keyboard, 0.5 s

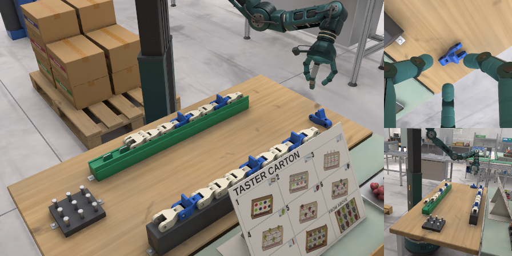R 420 721 1241, -4 100 4, 52 -2 85, 47, tips 0 -31 152, 28 16 152, -27 16 152. Base. Camera 921, -2 59 81, 100 4 0

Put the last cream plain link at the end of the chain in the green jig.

> d47 r8 w14 k1 q2 l1
